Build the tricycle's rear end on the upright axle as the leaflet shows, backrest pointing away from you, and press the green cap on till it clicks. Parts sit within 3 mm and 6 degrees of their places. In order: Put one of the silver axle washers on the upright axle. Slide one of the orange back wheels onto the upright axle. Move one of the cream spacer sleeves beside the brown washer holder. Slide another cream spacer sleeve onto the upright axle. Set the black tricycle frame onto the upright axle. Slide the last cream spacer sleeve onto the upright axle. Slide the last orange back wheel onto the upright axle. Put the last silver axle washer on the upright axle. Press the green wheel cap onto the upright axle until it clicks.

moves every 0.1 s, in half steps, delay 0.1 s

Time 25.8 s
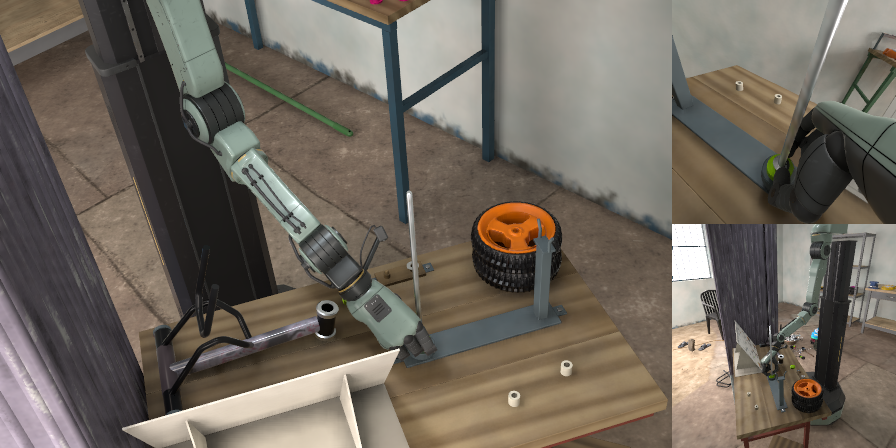C541 R503807514534592520550500414007t522536629i524573631m508553578r486551569e416718586

Rt500502499
Rt500501500i500499500
Rt500499500i500501500
hold
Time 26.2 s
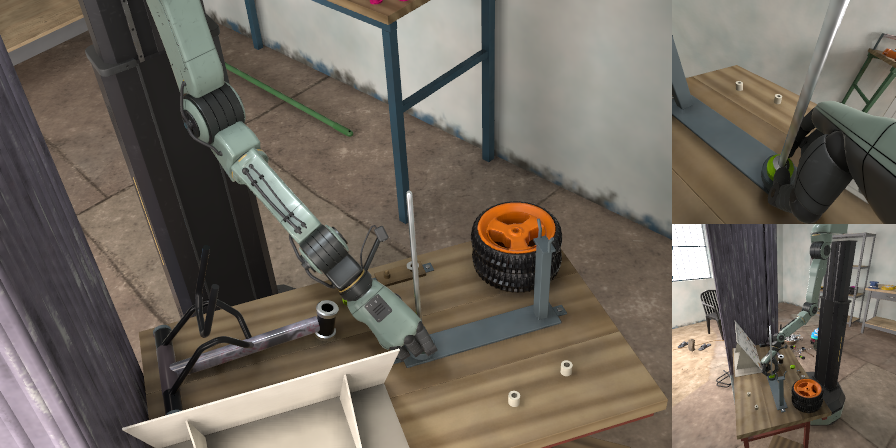C541 R503807514534592520550500414008t522536629i524573631m508553578r486551569e416718586

Rt500499500i500502500
Rt500496500i499506500m500499505r500498504
Rt500492502i499509500m500500507r500499506
Rt500493500i499508500m500500507r500499507
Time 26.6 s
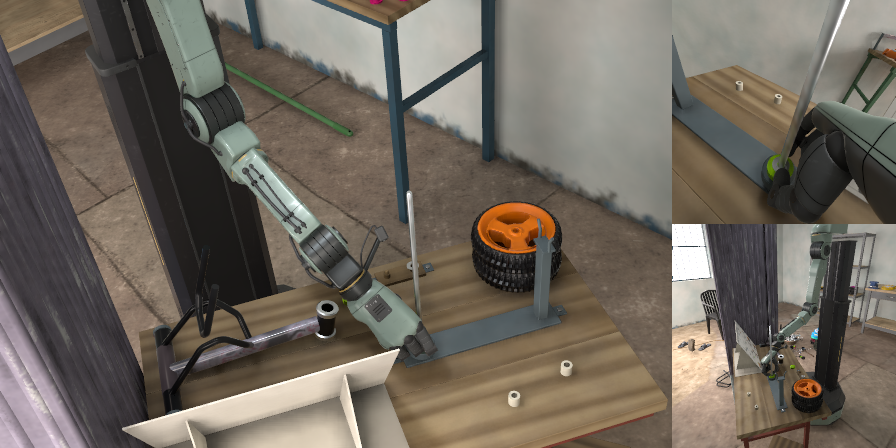C541 R503807514534592520550500414011t522534629i524576631m508553579r486551570e416718586

Rt500497500m500500506r500499506
Rt500500499m500500504
R497498499m500500503r500499503
R487496494
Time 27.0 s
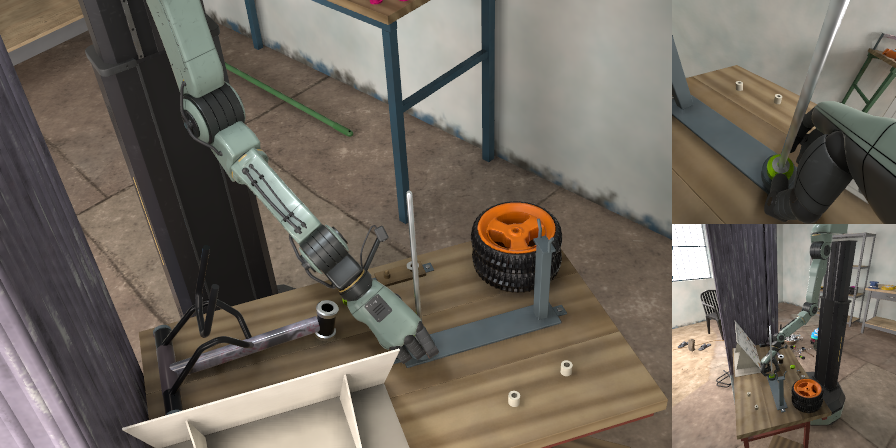C541 R503807514534592520550500414021t522528629i523584631m508552588r486549578e416718586

R475490485m500500501
R464480480
R457470475
R457462475
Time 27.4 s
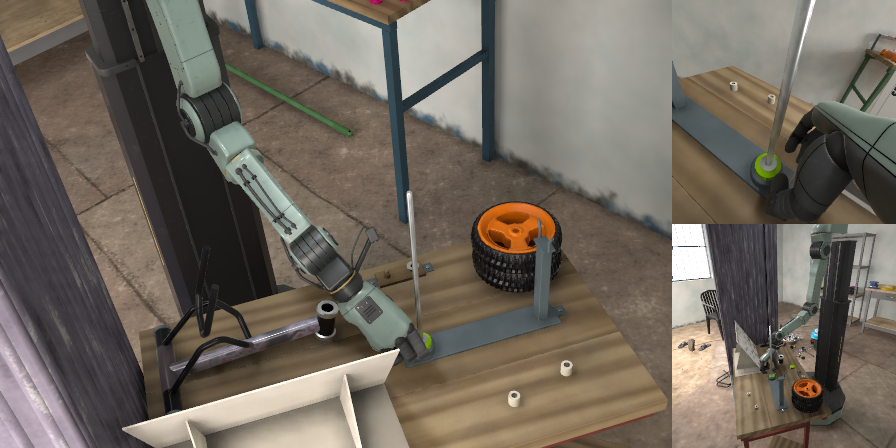C541 R498805511534592520550500413020t522528629i523584631m508553589r486548580e414719587

R462460476
R477476486
R493492497
hold
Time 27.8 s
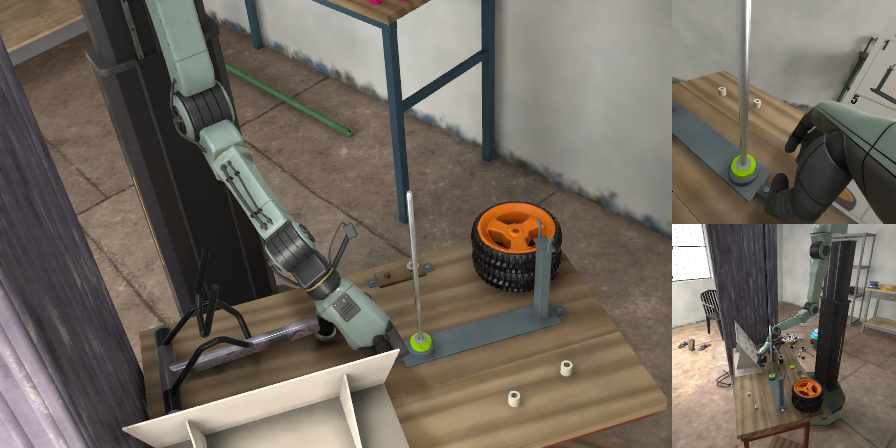C541 R490797506534592519550500413020t522528629i523584631m508553589r486548580e411719589

hold
hold
Rt501498504i499505506m500500505r500500501
Rt500487515i499517517m499503524r500498515
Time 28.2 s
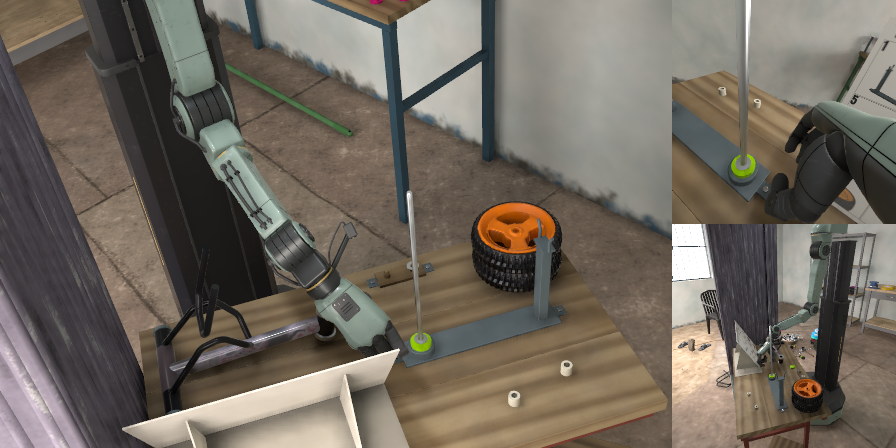C541 R490797506534592520550500414021t522528629i523584631m508553590r486548580e411719590

Rt502472519i501532518m497527549r498513546
Rt500469514i503530511m497564552r497547562
Rt499474504i506521501m499560533r497576546
Rt496487499i504509499m500539509r500555519
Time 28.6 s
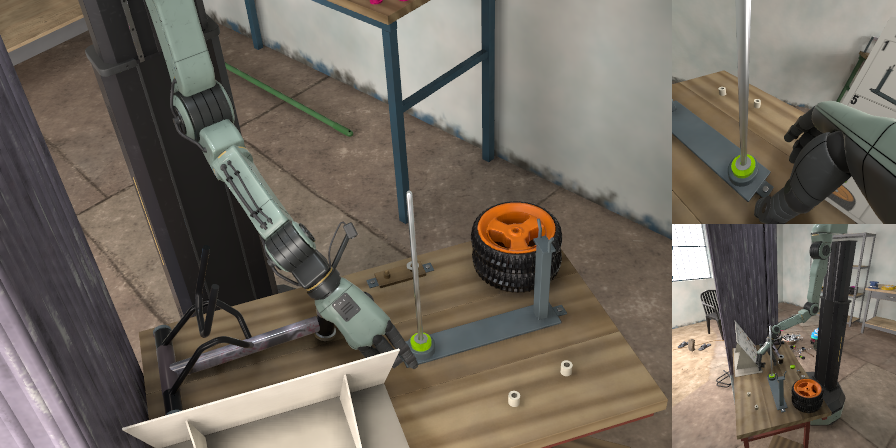C541 R490797506534592520550500414090t523498649i524619650m505595648r484576639e411719590

Rt497494499m500519500r501526501
Rt498496499r500512498
Rr500513497
Rt500499500r499514497
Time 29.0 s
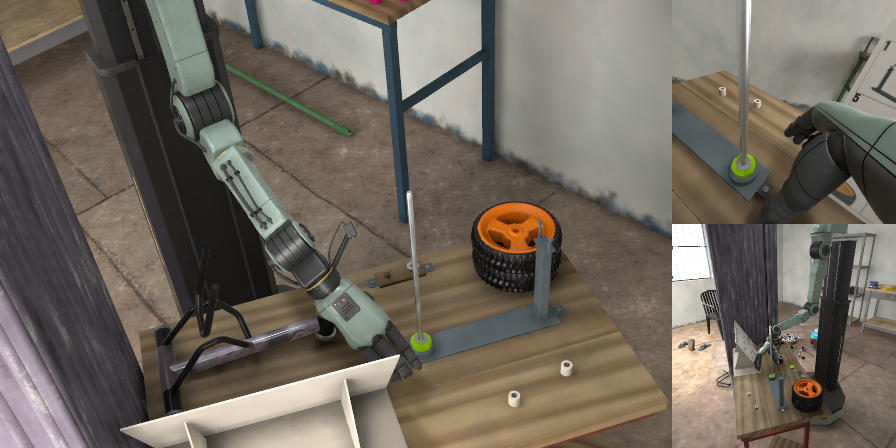C541 R490797506534592520550500414115t520487648i527625649m505625650r484621646e411719590

Rr499509497
hold
Rr499502500
R499498503r500500501
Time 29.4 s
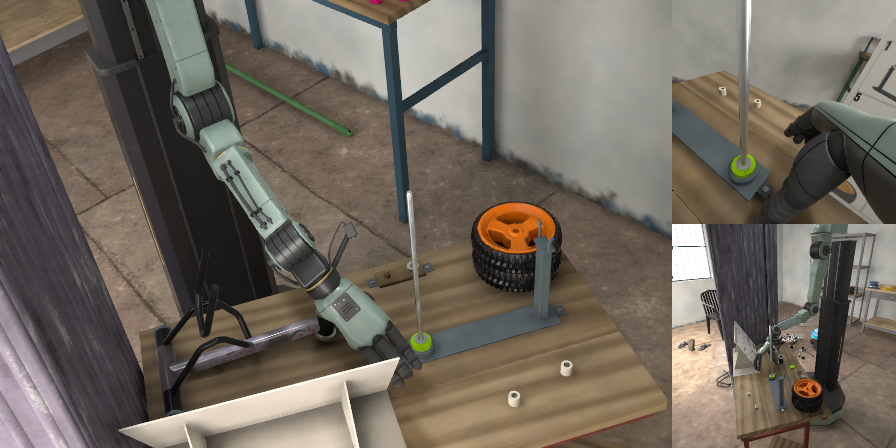C541 R490797506534592520550500414115t520487647i527625649m505625650r484632643e411719590

R490492522499496505500r500498501
R479484546497492511500r500495501
R470474570495486515500r500495501
R467468585494480520500
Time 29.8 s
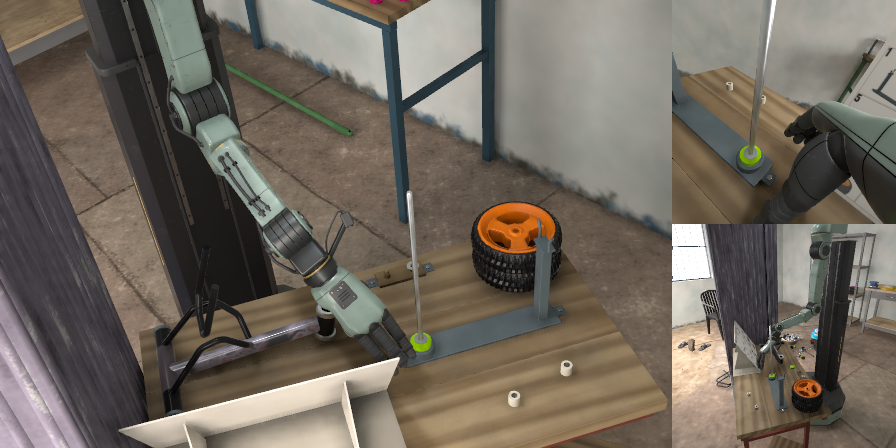C541 R487795513527594519554501416115t520487647i527625649m505625650r484629645e408720594

R473466594489474528500
R484468594484466531500r500499500
R513478583480458529500
R541490571478452525500
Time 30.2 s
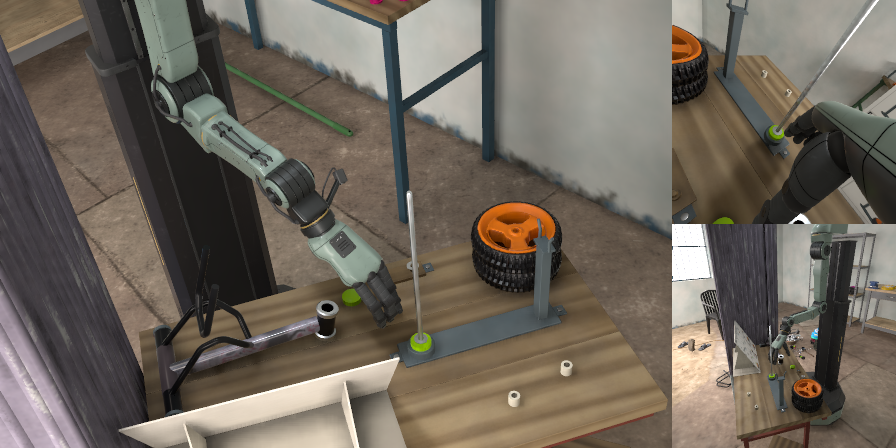C541 R481788533504599511570506429115t520487647i527625649m505625650r484626645e399719607

R564494559476450519500
R580494552477450512500
R588486549475452506500
R590478548474452504500
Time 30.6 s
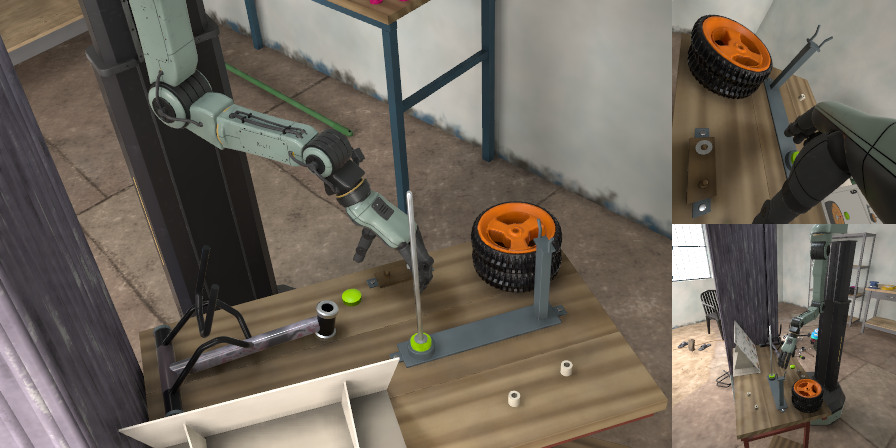C541 R496786545490599490591505458115t520487647i527625649m505625650r484626645e398719604

R594470546474454499500
R594466543476456496500
R596466542476456496500
R599468540477456493500
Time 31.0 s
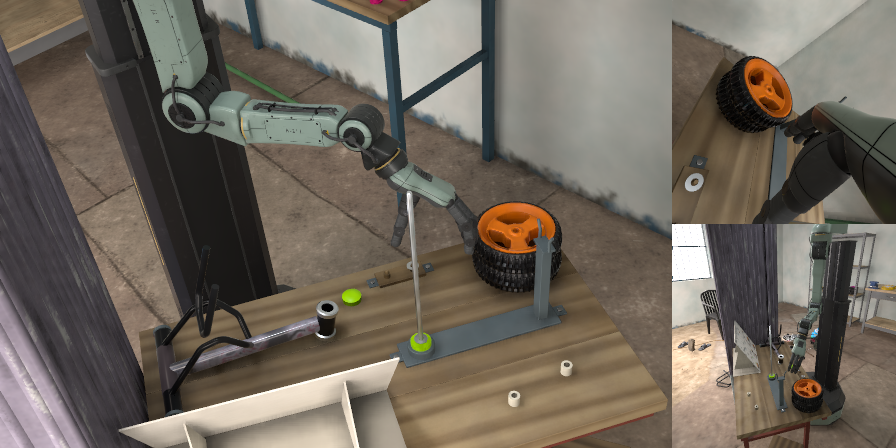C541 R516779554496594467600501491115t520487647i527625649m505625650r484626645e405720599

R601474539480458494500
R603480538480458494500
R604484540480458494500
R603488543482460494500
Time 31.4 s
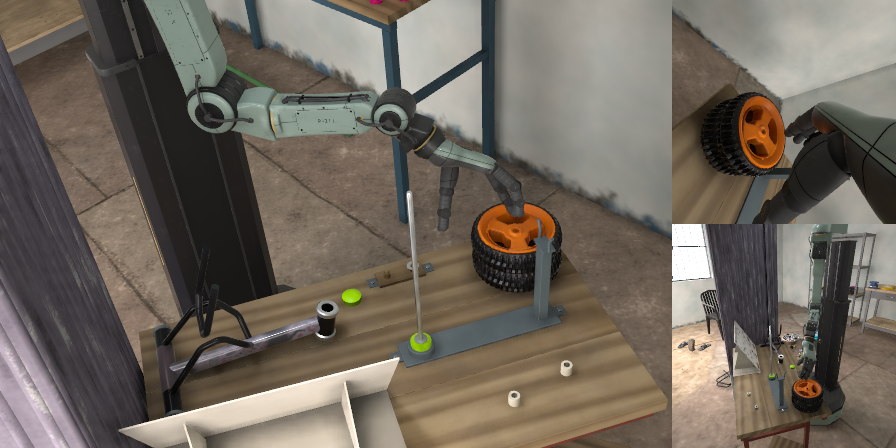C541 R539773561513587453597498523115t520487647i527625649m505625650r484626645e418719596

R597498540484462493500
R583510534484468493500
R558526523490478495500
R534534514495486496500
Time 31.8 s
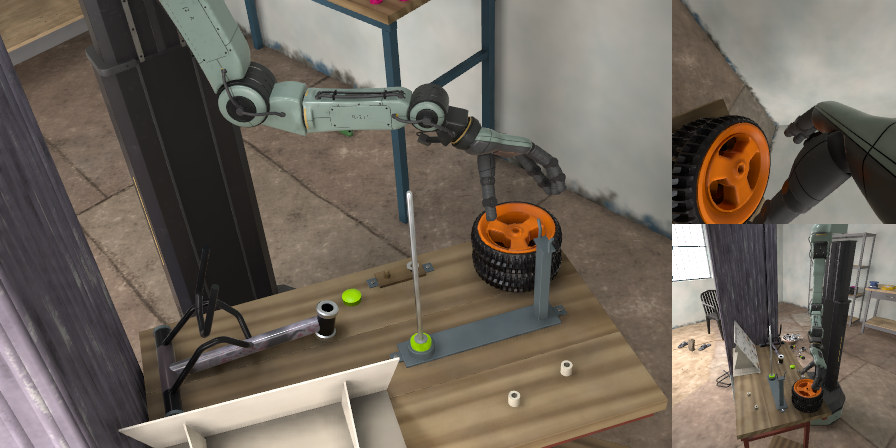C541 R559774569528580447588500547115t520487647i527625649m505626650r484626645e432716595

R513524506
R504506502
hold
hold
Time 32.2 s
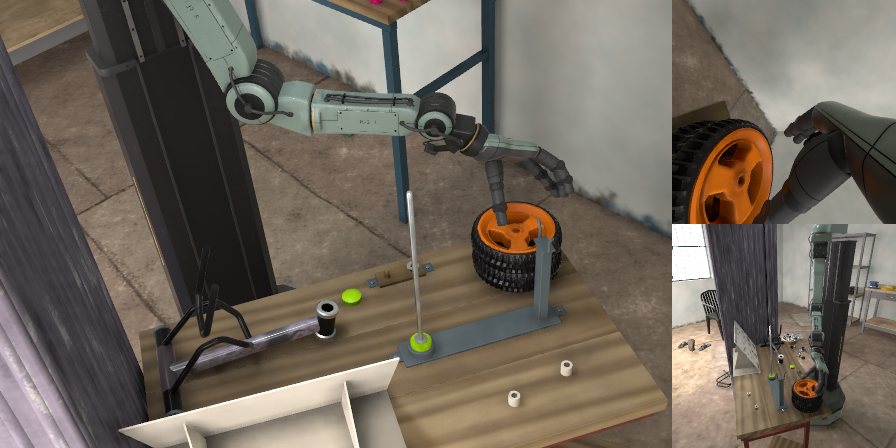C541 R562778570531579447586500551115t520487647i527625649m505626650r484626645e436715595

hold
hold
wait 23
R500520500
R500540500
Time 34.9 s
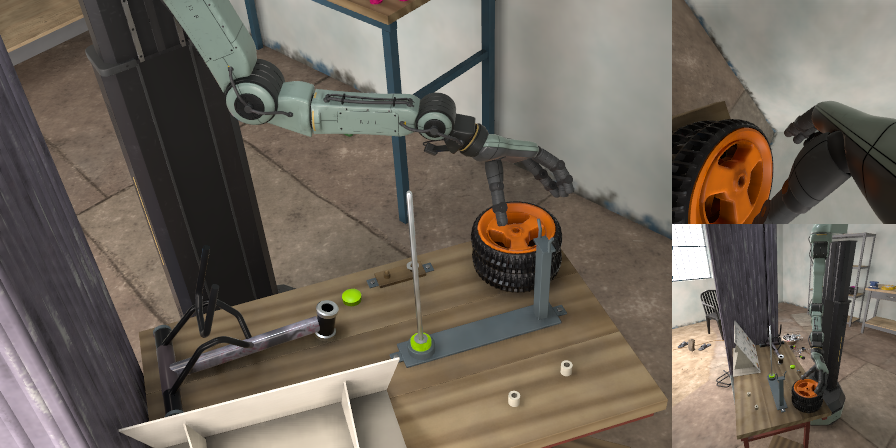C541 R562778570532579447586500551115t520487647i527625649m505626650r484626645e436715594

R500550500500498500500
R502550499
R501546497500500500500
R499536498
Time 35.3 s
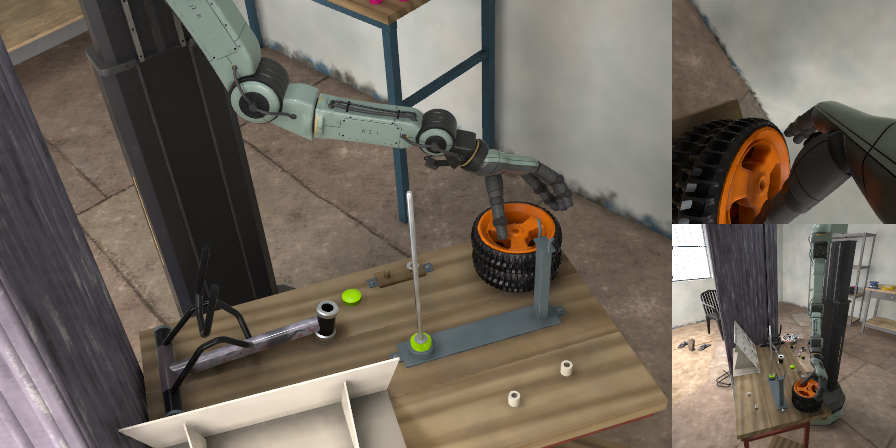C541 R563788570532579447586500551115t520487647i527625649m505626650r484626645e439714594

R498520501
hold
hold
Rt500506501i500497501m500498500r500497500
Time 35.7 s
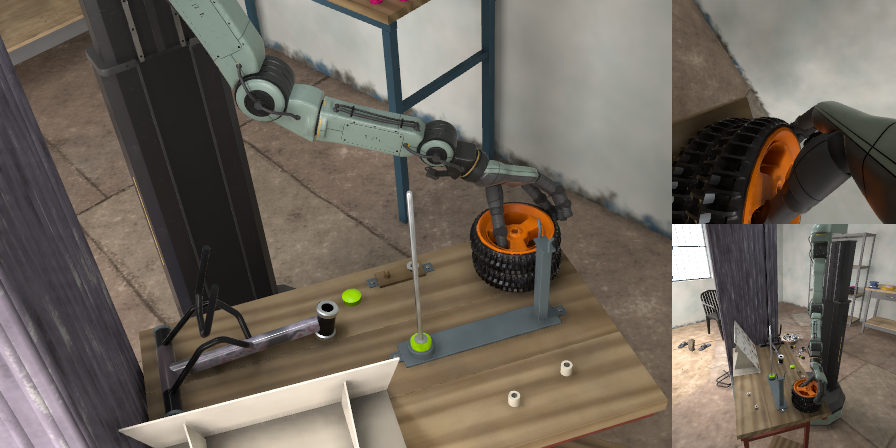C541 R562793570532579447586500551115t520487647i527626649m505626650r484626645e442713594

Rt500509501m500495500r500494500
R500500500t500504501r500494500
Rm500495500r500494500
Rm500495500r500494500
Rm500495500r500494500
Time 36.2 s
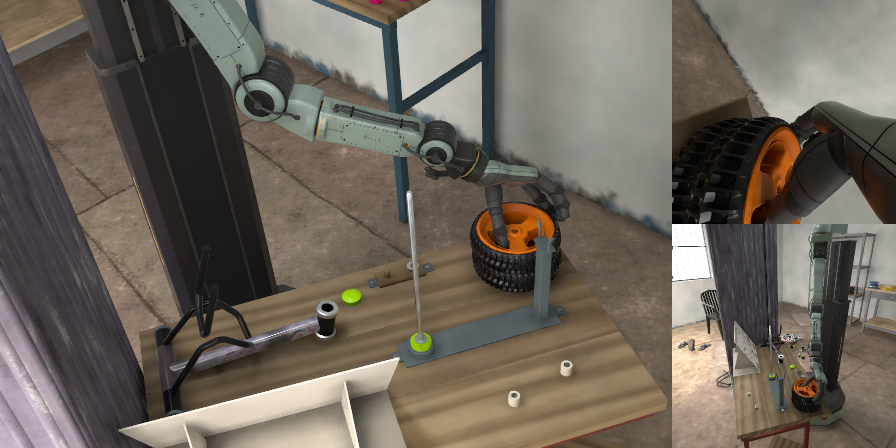C541 R563793570532579447586500551113t520490648i527625649m505620650r484619645e441713594

Rm500495500r500494500
Rm500495500r500494500
Rt500507502i500496501m500499500r500501500
Rt500518503i500490502m500497500
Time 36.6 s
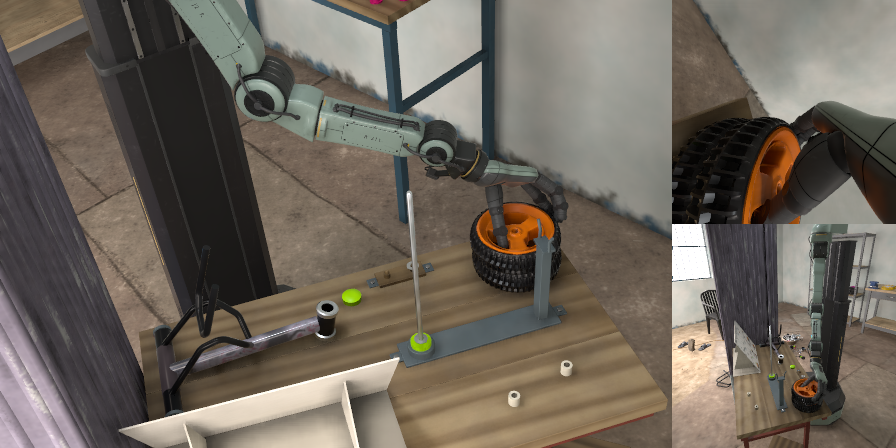C541 R563793570532579447586500551111t520489648i527625649m505615650r484611645e441713594

Rt500528504i500486503m500494500
Rt501530503i500486503m500491500
Ri500485503m500489500
hold
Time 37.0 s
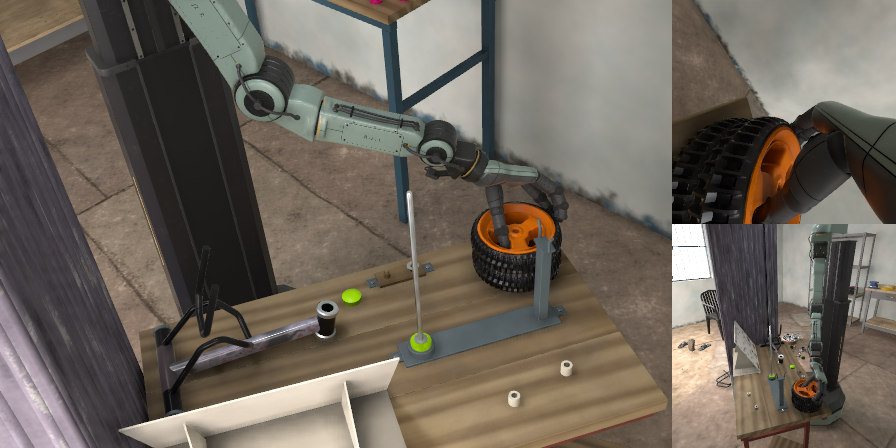C541 R562793570532579447586500551106t520494649i527622650m505617650r484614645e441713594

hold
R500480500
R499458498
R495442499500502500500
R485434495500504500500
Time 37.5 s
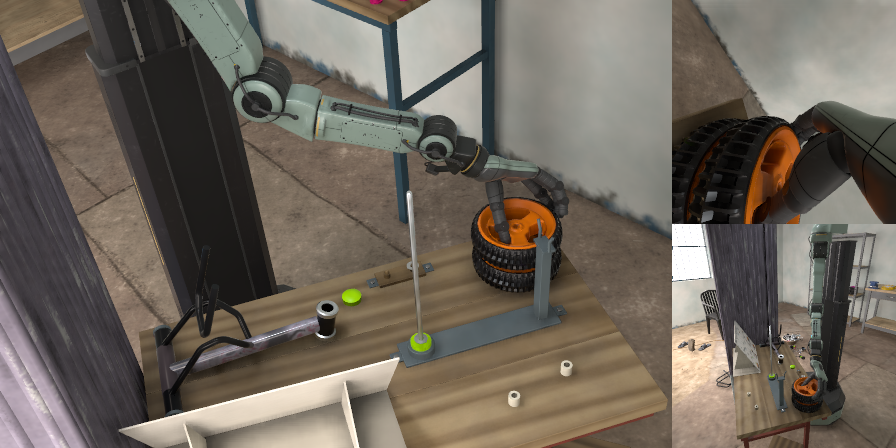C541 R563789570532579447586500551105t520495649i527621650m505616650r484614645e439714594

R473422486500510500500
R460416477500516500500
R457410468500518500500
R456402461500520500500
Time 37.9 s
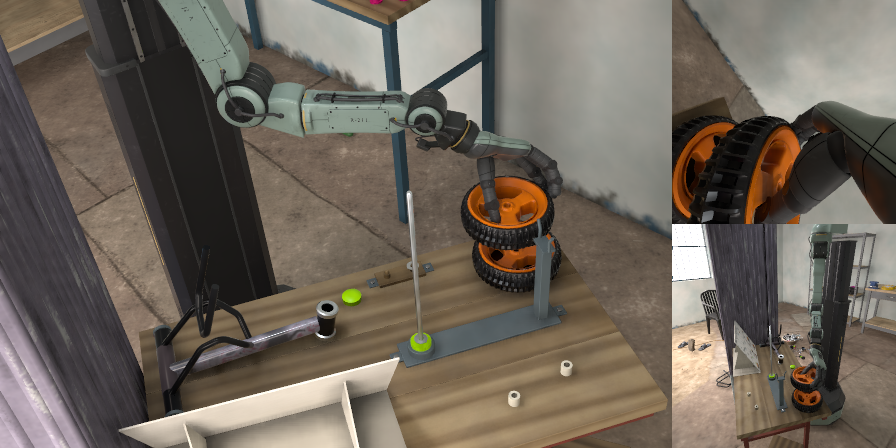C541 R557772567528579446589499545105t520495649i527621650m505616650r484614645e430717595

R460398457499524503500
R464396452499524503500
R470394450499522503500
R474396450498522504500
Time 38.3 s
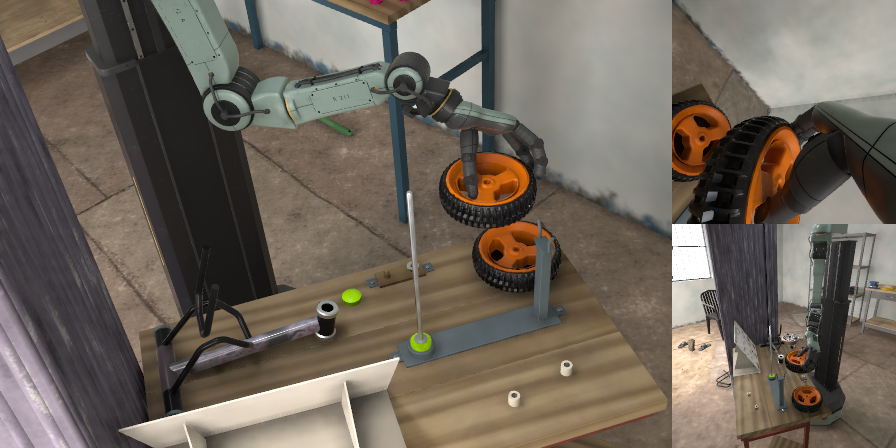C541 R547750558519579442595499531105t520495649i527621650m505616650r484614645e425718595

R476394449497524502500
R475396447497524499500
R472398442497524499500
R468404435498524501500
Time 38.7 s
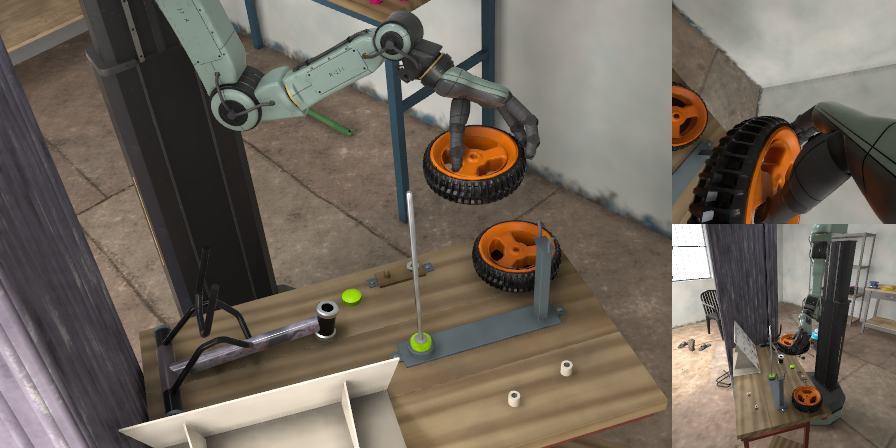C541 R540727547510579439599499514105t520495649i527621650m505616650r484614645e431716593

R459414429498526501500
R451426422498530501500
R441442419500532500500
R433456417500534500500t500525502m501489500
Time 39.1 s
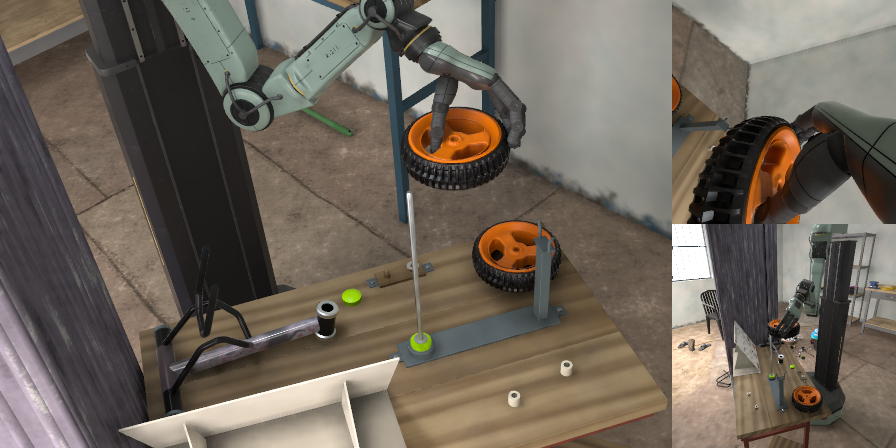C541 R531708531498578438600499495105t520495649i527621650m505616650r484614645e438714588

R433476424499532503500
R438492432499528503500
R452514452501522502500
R469530472501514502500
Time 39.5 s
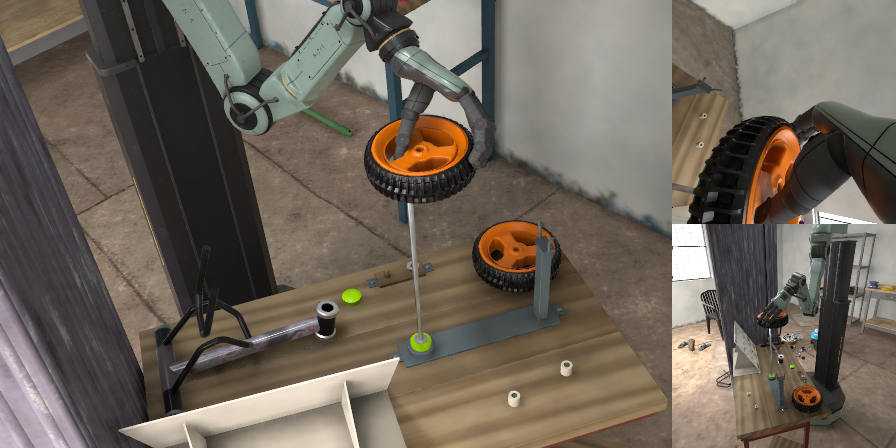C541 R515703515484579441596499472105t520495649i527621650m506616650r484614645e438713582

R487524487498506501500
R496510498
hold
hold
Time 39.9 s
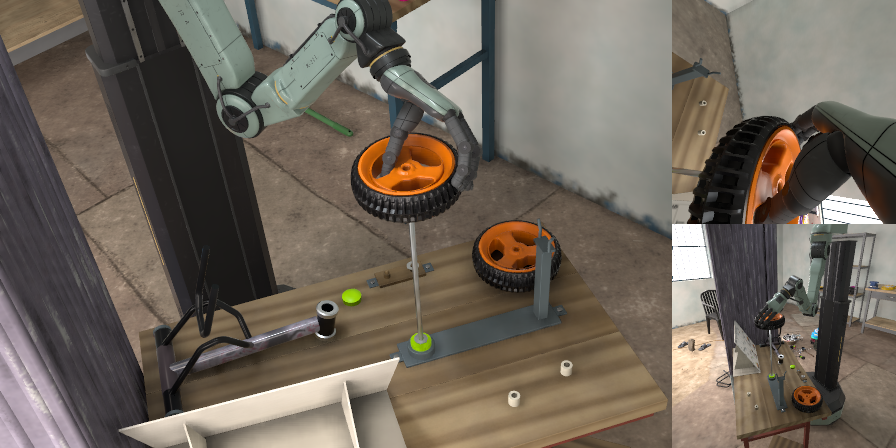C541 R511707511480579442594499466105t520495649i527621650m506616650r484614645e435714583

R502506499497500502500
R502514499495500503500
R502514499497500502500
R500510500
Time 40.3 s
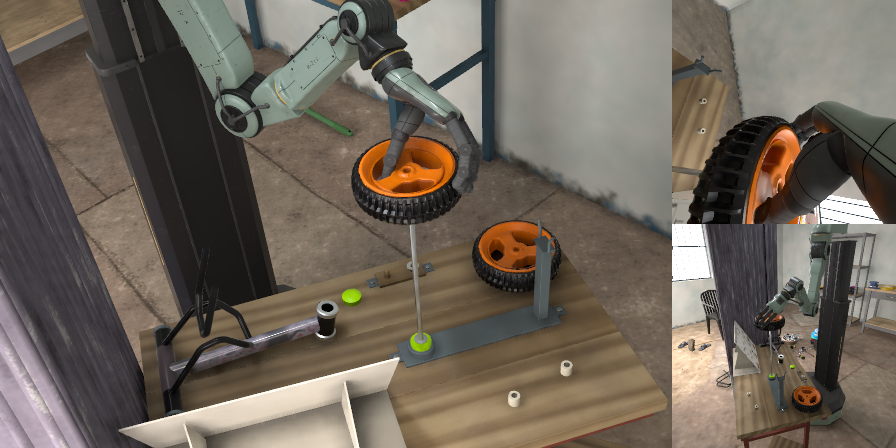C541 R511709511479577440594500466105t520495649i527621650m506616650r484614645e434714584

R500510500
R500508500
R500504500
hold
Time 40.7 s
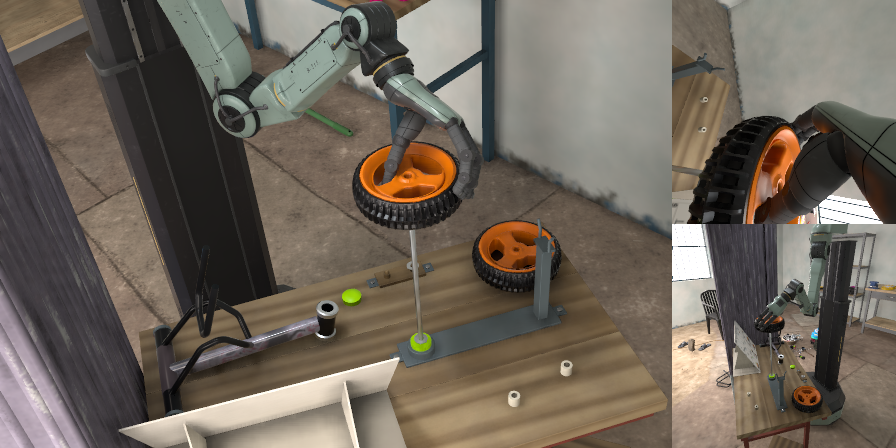C541 R511711511478577440594500466105t520495649i527621650m506616650r484614645e433715585

R503500501
hold
R499500503
hold
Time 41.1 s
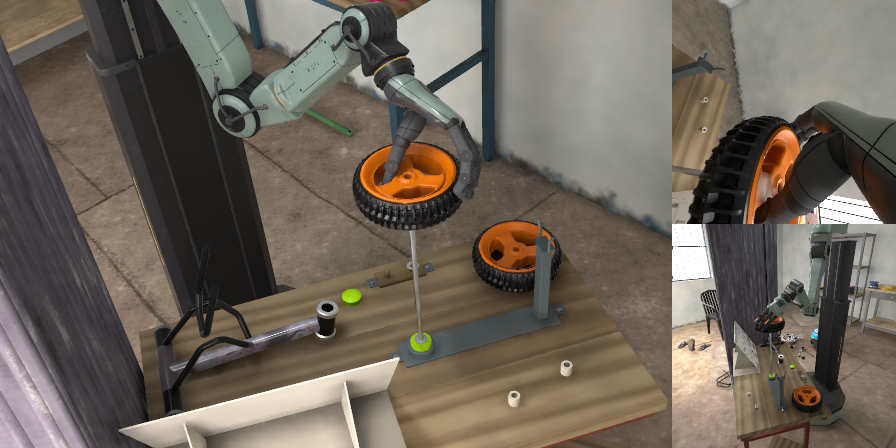C541 R511711511478577440594500466105t520494649i528621650m506616650r484614645e433715585

R498498501
R497498499
R496498498
R498500497
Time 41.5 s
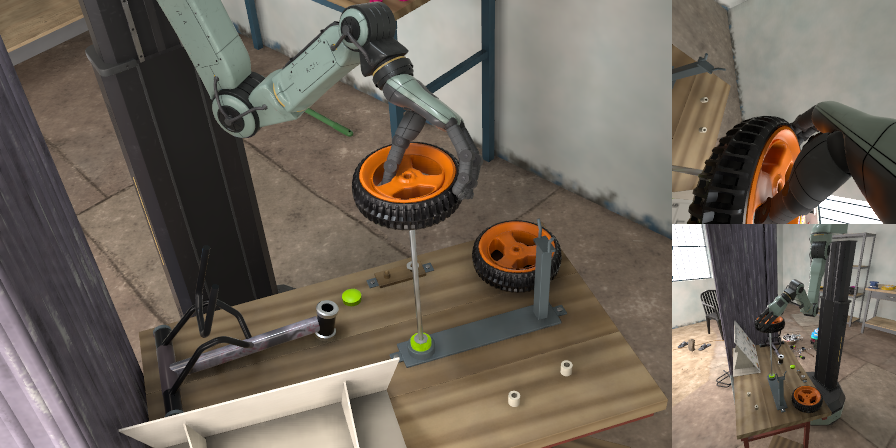C541 R511711511479577440594500466104t520495649i527621650m506616650r484614645e433715585

R500502500
R501506502
R501508502
R500508500
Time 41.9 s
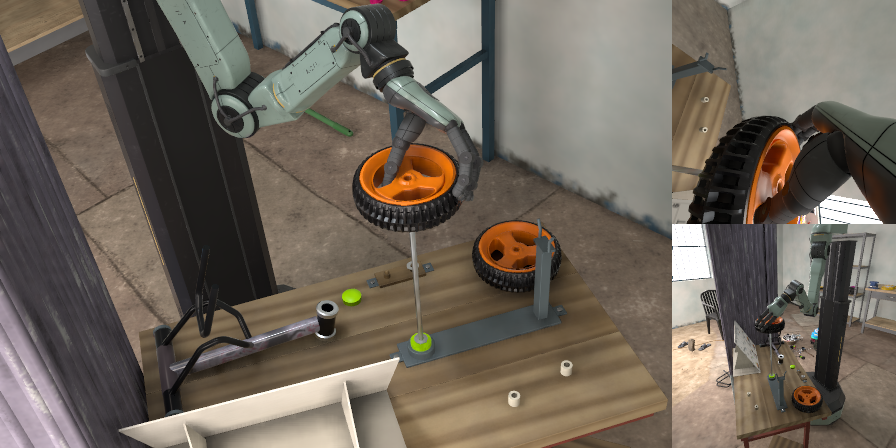C541 R511712511478577440594500466104t520495649i527621650m506616650r484614645e432715585

R500506500
R500506500
hold
hold
